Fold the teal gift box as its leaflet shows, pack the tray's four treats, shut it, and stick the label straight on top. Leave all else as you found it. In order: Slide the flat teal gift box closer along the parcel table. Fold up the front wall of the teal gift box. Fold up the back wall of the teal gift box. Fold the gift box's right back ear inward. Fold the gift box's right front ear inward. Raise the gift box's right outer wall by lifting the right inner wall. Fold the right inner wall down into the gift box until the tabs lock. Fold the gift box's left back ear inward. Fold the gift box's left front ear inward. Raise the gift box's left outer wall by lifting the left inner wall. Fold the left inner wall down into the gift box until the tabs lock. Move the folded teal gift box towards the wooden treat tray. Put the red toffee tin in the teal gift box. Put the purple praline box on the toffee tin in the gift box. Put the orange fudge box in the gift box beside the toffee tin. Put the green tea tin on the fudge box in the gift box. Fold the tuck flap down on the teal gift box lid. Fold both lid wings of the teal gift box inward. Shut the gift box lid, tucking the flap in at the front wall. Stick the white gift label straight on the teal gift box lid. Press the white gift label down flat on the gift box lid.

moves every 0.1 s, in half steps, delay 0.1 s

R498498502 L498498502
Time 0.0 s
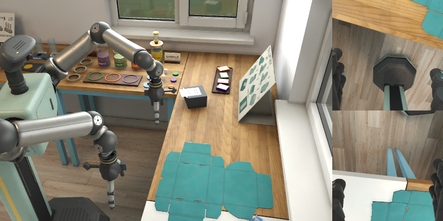C537 R444739450500600500499500600126t500425645i523574647m500574647r477574647e382640414 L483735563501600500501500400126t500576645i523426647m500426647r477426647e420650605

R498494502 L498496502
R498486500e504488501 L496486501e504490497
R498474500e504474501 L496474501e504476497
R496462503e507464503 L498462500e504466497
R496454503e505458503 L498454502e501460496
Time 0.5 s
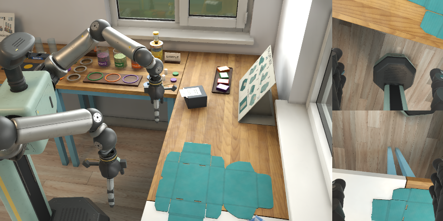C537 R444735450500600500499500600126t500425645i523574647m500574647r477574647e382638414 L483731563501600501501501400126t500576645i523426647m500426647r477426647e420648605

R498446502e501454504 L498446502e499454494
R498446500e501454504 L496448503e499456494
R498452500e503456504 L496454501e501460496
R498458502e505458503 L498458500e503462495
R498462502e507460503 L498462502e503464495
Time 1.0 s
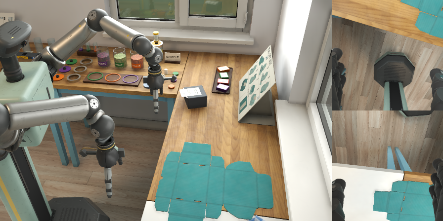C537 R444721450500600500499500600126t500425645i523574647m500574647r477574647e381623414 L483716563501600500501500400126t500576645i523426647m500426647r477426647e419633604

R498458502e507460503 L498460502e504462497
R496456501e504460501 L496458503e504462497
R496456501e504458501 L496456501e501460496
R496458503e507460503 L496458501e503462495
R498458502e507460503 L498460502e503462495
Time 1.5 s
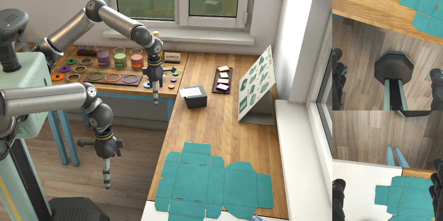C537 R443711450500600500499500600126t500425645i523574647m500574647r477574647e381614414 L483706563501600501501500400126t500576645i523426647m500426647r477426647e419624604

R498458502e507458503 L498458502e503462495
R498456502e505458503 L498456502e503460495
R498456502e505458503 L498458502e503462495
R498458500e507460503 L496458503e504462497
R498464500e508462501 L496464501e504464497
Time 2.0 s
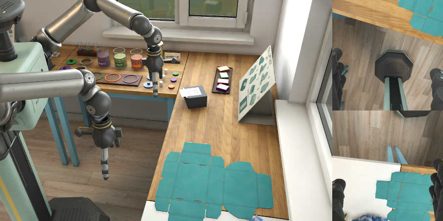C537 R444699450500600500499500600126t500425645i523574647m500574647r477574647e381601414 L483694563501600501501501400126t500576645i523426647m500426647r477426647e419611604

R496474503e510468500 L496474501e506470499
R496486503e509482503 L498488502
hold
hold
hold
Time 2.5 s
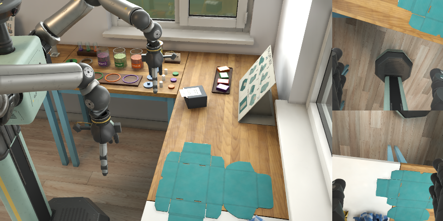C537 R444696450500600500499500600126t500425645i523574647m500574647r477574647e382597414 L483691563501600501501501400126t500576645i523426647m500426647r477426647e420607604

hold
hold
B504501496
B514503486
B527505475
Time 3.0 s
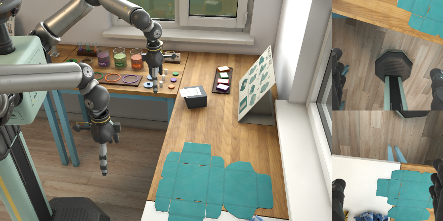C537 R443695449500600500501500600126t500425645i523574647m500574647r477574647e382597413 L485690561501600500499500400126t500576645i523426647m500426647r477426647e423607604

B537506466
B543507461
B544507460
B540507463
B530505471
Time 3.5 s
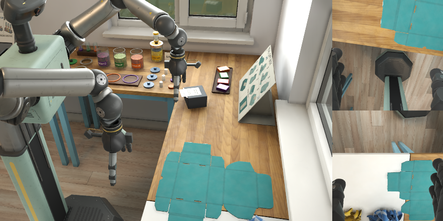C537 R455696439499600500513500599126t500425645i523574647m500574647r477574647e387597412 L510692545500600500487500401126t500576645i523426647m500426647r477426647e449607595

B518503481
hold
hold
hold
hold
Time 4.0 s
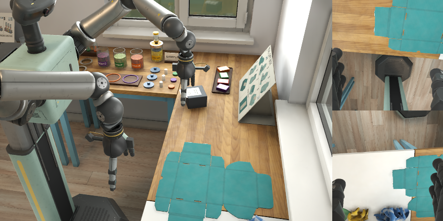C537 R455695434500600500518500598126t500425645i523574647m500574647r477574647e387597410 L515690538501600500482501402126t500576645i523426647m500426647r477426647e461606591

hold
hold
hold
hold
hold
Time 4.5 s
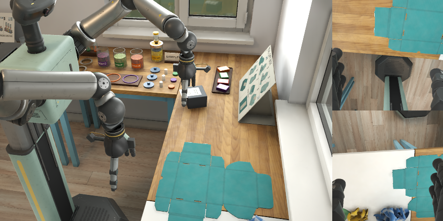C537 R456696434500600500518500598126t500425645i523574647m500574647r477574647e388597410 L516691538501600500482501402126t500576645i523426647m500426647r477426647e461607590

hold
E502504
E513524
E529554
E545583
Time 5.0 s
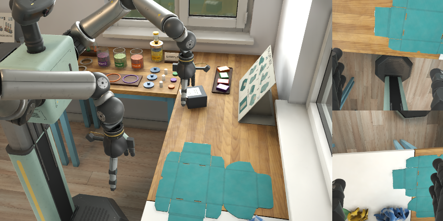C537 R456695434500600500518500598126t500425645i523574647m500574647r477574647e388597410 L515691538501600500482501402126t500576645i523426647m500426647r477426647e461607590

E552596
E548588
E533561
hold
hold
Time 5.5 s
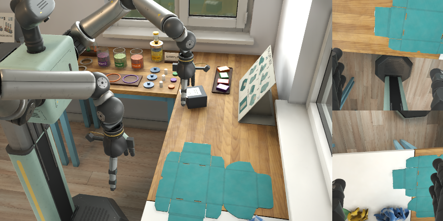C537 R456695434500600500518500598126t500425645i523574647m500574647r477574647e388597410 L515691538501600500482501402126t500576645i523426647m500426647r477426647e461606590

hold
hold
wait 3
R498498500
R500496496500502498500
R501494488502506496500
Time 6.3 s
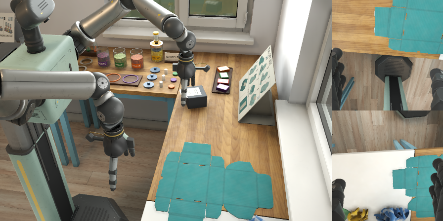C537 R456695434500600500518500598126t500425645i523574647m500574647r477574647e388597410 L515691538501600500482501402126t500576645i523426647m500426647r477426647e461606590

R500492478502508494500
R500490468503510492500e477506488
R501490460503512490500e471508486
R500490452505516490500e466514480
R500492446505518488500e460520477
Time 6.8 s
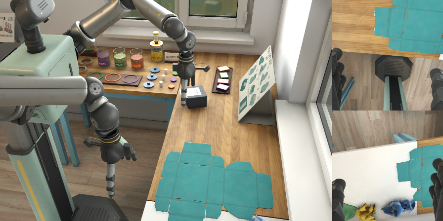C537 R457694426507600503527495596126t500425645i523574647m500574647r477574647e382598406 L515691538501600500482500402126t500576645i523426647m500426647r477426647e461606590

R499492440507520485500e456526475
R495496436509520485500e452532472
R493502434509522483500e452538472
R493510434509522483500e452546470
R493518436511522485500e456554469
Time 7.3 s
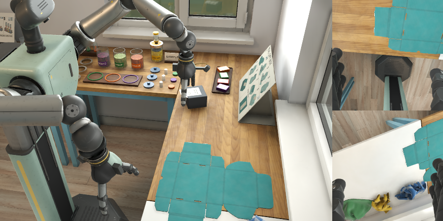C537 R457694409522597509543482588126t500425645i523574647m500574647r477574647e368607399 L515691538501600500482501402126t500576645i523426647m500426647r477426647e461606590

R493526440515522485500e458564469
R494538446515522485500
R497548456515520485500
R504556470517518487500e480584473
R513564483517514489500e494590474
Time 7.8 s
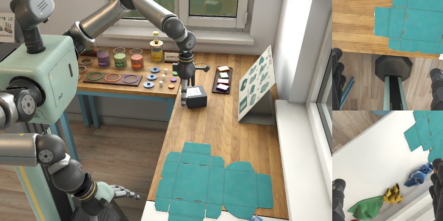C537 R457704394538591517556463574126t500425645i523574647m500574647r477574647e356626390 L515691538501600500482501402126t500576645i523426647m500426647r477426647e461607590

R522572496517510491500e506592477
R531576512517508491500e519596483
R540578527516504493500e529596484
R549576544514500495500e541596491
R557574558512496495500e554590494
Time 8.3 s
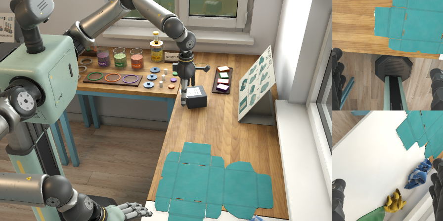C537 R466724397546584529557447563126t500425645i523574647m500574647r477574647e358650385 L515691538501600500482501402126t500576645i523426647m500426647r477426647e461607590

R566566571510494495500e564580501
R572556581506490496500e581564504
R573552589502486498500e587556511
R573540589498484498500e593540515
R569534591494482498500e598530521
